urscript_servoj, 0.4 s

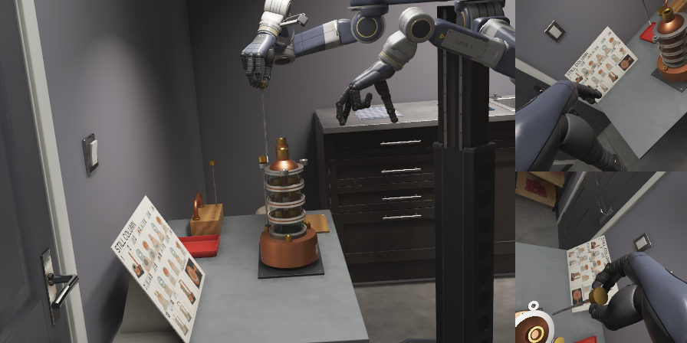R joints 49 81 -65 102 67 -81 25, 532 -176 557, 5 -1 -100, 93 36 4, 20, tips 14 30 124, 24 64 126, 7 65 125, -10 43 56, -22 42 51. L joints 59 71 -67 92 85 -79 -23, 514 229 491, 0 0 -100, -64 77 0, 96, tips 15 12 123, 24 -106 124, 6 -106 125, -10 -41 66, -21 -39 60. Torso joints 809. Base. Camera 1533 1309 753, -53 -81 -24, -83 56 -8
servoj([0.8606, 1.4129, -1.1303, 1.7789, 1.1633, -1.4218, 0.4321]) # right
rq_move(203) # right
set_thumb([0.014, 0.030, 0.124]) # right
set_index([0.024, 0.064, 0.126]) # right
set_middle([0.007, 0.065, 0.125]) # right
set_ring([-0.010, 0.043, 0.056]) # right
set_little([-0.022, 0.042, 0.051]) # right
servoj([1.0266, 1.2412, -1.1623, 1.6097, 1.4885, -1.3750, -0.4047]) # left
rq_move(0) # left
set_thumb([0.015, 0.012, 0.123]) # left
set_index([0.024, -0.106, 0.124]) # left
set_middle([0.006, -0.106, 0.125]) # left
set_ring([-0.010, -0.041, 0.066]) # left
set_little([-0.021, -0.039, 0.060]) # left
set_torso([0.809])
set_base([0.000, 0.000, 0.0000])

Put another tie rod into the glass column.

servoj([0.7598, 1.4451, -1.1481, 1.8302, 1.1523, -1.4412, 0.5397]) # right
rq_move(244) # right
set_thumb([0.017, 0.057, 0.114]) # right
set_index([0.022, 0.049, 0.121]) # right
set_middle([0.006, 0.052, 0.120]) # right
set_ring([-0.010, 0.043, 0.055]) # right
servoj([1.0255, 1.2449, -1.1596, 1.6110, 1.4908, -1.3774, -0.4010]) # left
set_thumb([0.015, 0.012, 0.122]) # left
set_index([0.024, -0.107, 0.124]) # left
set_ring([-0.010, -0.041, 0.065]) # left
set_torso([0.808])
